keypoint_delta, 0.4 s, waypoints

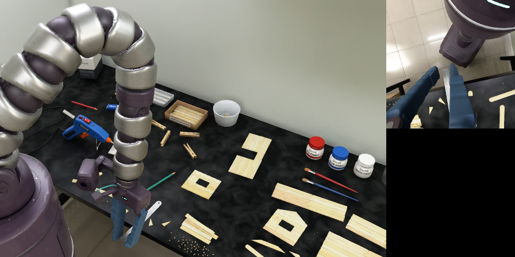R -214 1050 715, -18 95 -24, -81 0 58, 34. Camera 1807, 0 67 75, 100 0 0

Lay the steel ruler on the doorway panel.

R498521493492499504511500492
